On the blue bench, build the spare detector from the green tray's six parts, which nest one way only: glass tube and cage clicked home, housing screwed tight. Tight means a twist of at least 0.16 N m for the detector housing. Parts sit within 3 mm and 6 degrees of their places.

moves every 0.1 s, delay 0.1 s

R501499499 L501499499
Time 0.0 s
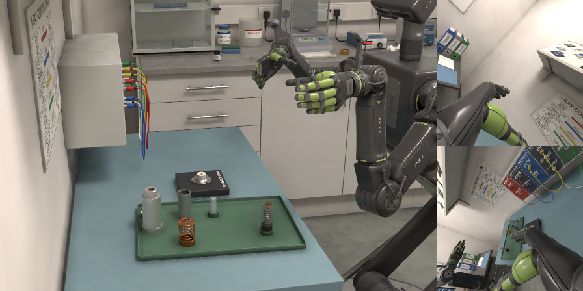C521 R547606684529505405408527473096t515488623i521606624m504606625r487607622l472604602e598644779 L543584546400507494495509599096t515512623i521394624m504394625r487393622l472396602e600658567

R501496499 L501496499
R501489500e500490500 L501490499e499490500
R501481500e500483500 L501482500e500483500
R501478499e500479500 L501478500e500479500
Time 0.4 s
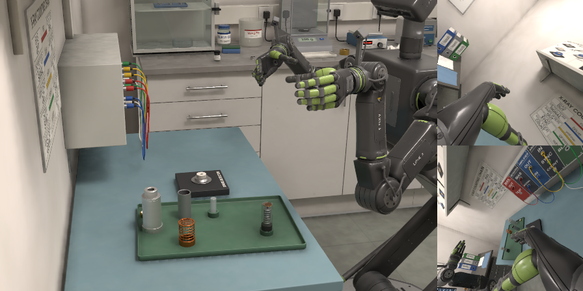C521 R547601684529505405408527473096t515488623i521606624m504606625r487607622l472604602e598639780 L542579546400507494495509599096t515512623i521394624m504394625r487393622l472396602e600653566

R501481499e501481499 L501481499e501481500
R501487499e502487499 L501487499e502487501
hold
hold
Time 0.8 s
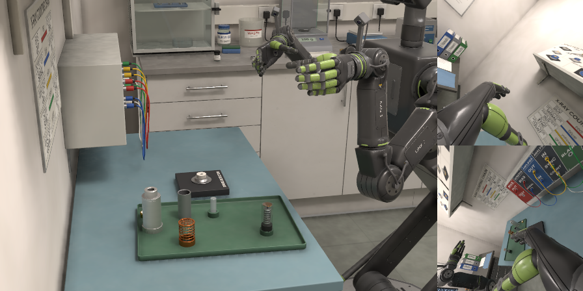C521 R546596684529505405408527473096t515488623i521606624m504606625r487607622l472604602e599633779 L542574546400508494495509599096t515512623i521394624m504394625r487393622l472396602e601648567

hold
hold
hold
B500498500
B502491500
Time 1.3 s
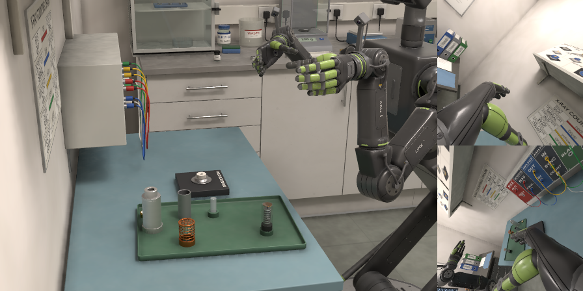C521 R547596684529505405408527473096t515488623i521606624m504606625r487607622l472604602e598633780 L542574546400508494495509599096t515512623i521394624m504394625r487393622l472396602e600648567

B505479500
B509466500
B511456500
B512450500
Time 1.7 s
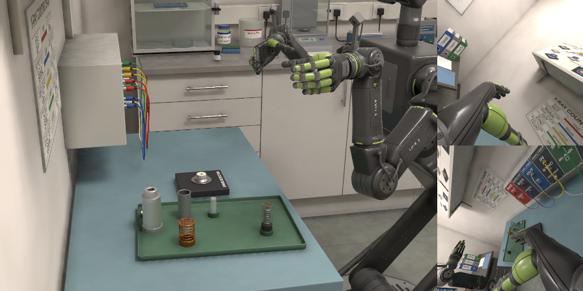C521 R542595693529506405407527473096t515488623i521606624m504606625r487607622l472604602e591634791 L538574555400507494495509599096t515512623i521394624m504394625r487393622l472396602e593648579

B513446500
B514445500
B513448500
B511454500
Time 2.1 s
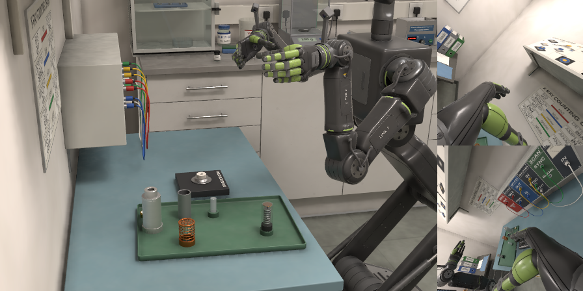C521 R528596715529505405408527473096t515488623i521606624m504606625r487607622l472604602e579633813 L524574577400508494495509599096t515512623i521394624m504394625r487393622l472396602e581648600

B509461500
B507471500
B504483500
hold
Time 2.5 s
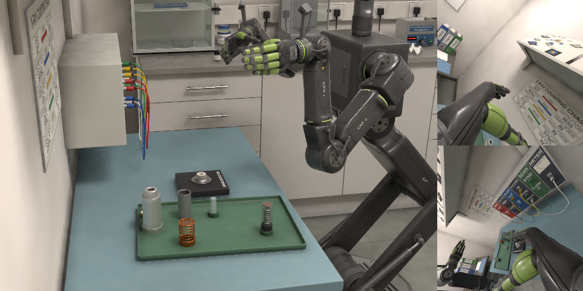C521 R520596729529505405408527473096t515488623i521606624m504606625r487607622l472604602e572633825 L516574592400508494495509599096t515512623i521394624m504394625r487393622l472396602e574648612

hold
hold
hold
L499498504
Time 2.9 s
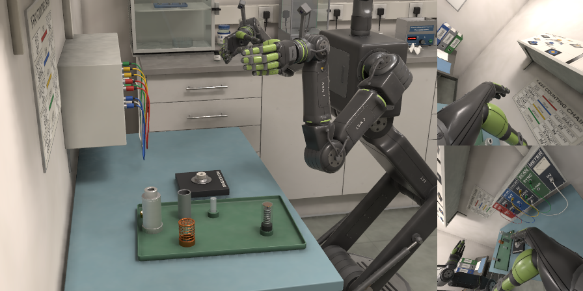C521 R521596728530506405408527473096t515488623i521606624m504606625r487607622l472604602e572633824 L517574590400507494495509599096t515512623i521394624m504394625r487393622l472396602e574648612

hold
R501499500
hold
hold
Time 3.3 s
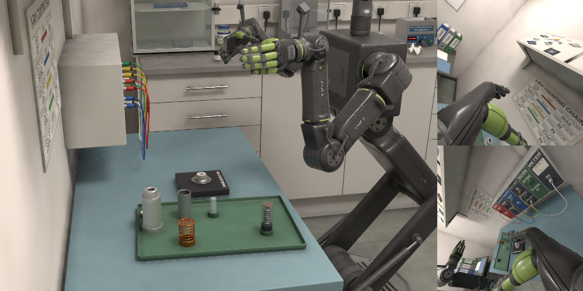C521 R520596729529505405408527473096t515488623i521606624m504606625r487607622l472604602e572633824 L516574591400508494495509599096t515512623i521394624m504394625r487393622l472396602e574648612

hold
hold
Li499500500m500513500r500505501
Li496500500m500539491r500528499l501515506
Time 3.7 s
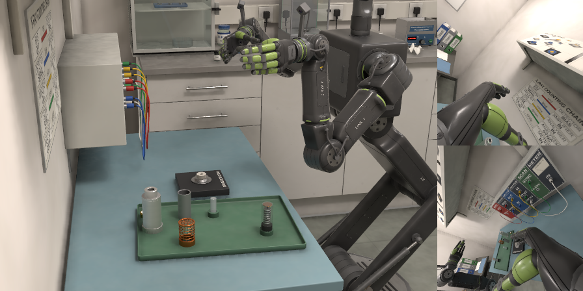C521 R520596729529505405408527473096t515488623i521606624m504606625r487607622l472604602e572633824 L516574591400508494495509599096t515512623i521394624m504396625r487394622l472396602e574648612

Li495500500m501557468r501560478l505546502
Li495500500m502547454r502559452l507563478
Lm502523460r504535447l506548454
Ll504520457
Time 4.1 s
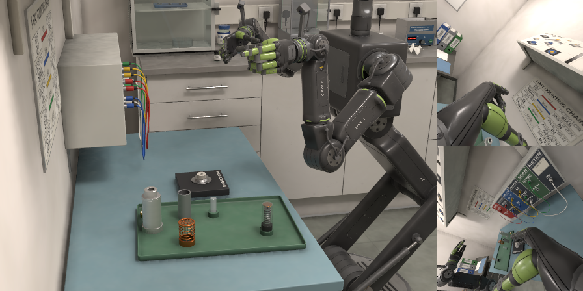C521 R520596729529505405408527473096t515488623i521606624m504606625r487607622l472604602e572633824 L516574591400508494495509599072t515512623i515395624m506456582r490460579l478460584e574648612

Lm501501492r500500488l500501478
Lr500500497l501500496
Lm500500499l501500498
Ll501500498
Ll500499498
hold
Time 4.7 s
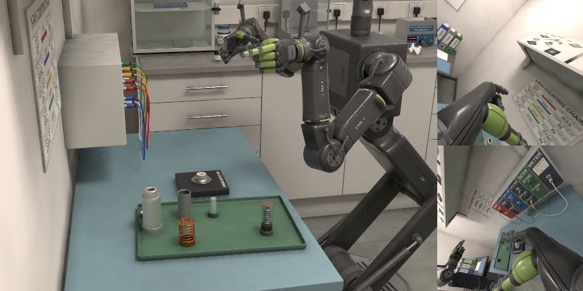C521 R520596729529505405408527473096t515488623i521606624m504606625r487607622l472604602e572633824 L516574591400508494495509599072t515512623i515395624m506456574r490460566l479461560e574648612

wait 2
L504498496500500499500t500494502i500512502
L507500492500501498500t500488502i500517502
L510512487500503496500t500489501i500516501
L512527484500504494500t500489500i500511500
